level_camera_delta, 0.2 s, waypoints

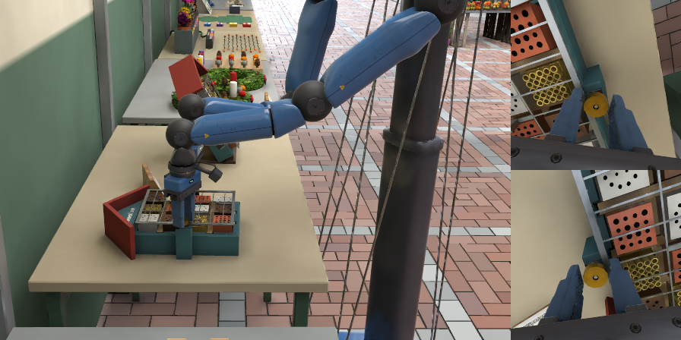R -164 687 1649, 0 100 0, -12 0 -99, 34. L -163 687 1412, 0 100 0, -47 0 -88, 34. Base. Camera 797, 1 36 93, 100 -2 0

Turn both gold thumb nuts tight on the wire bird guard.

R499500501500397500500 L501500500500396500500 B500500500
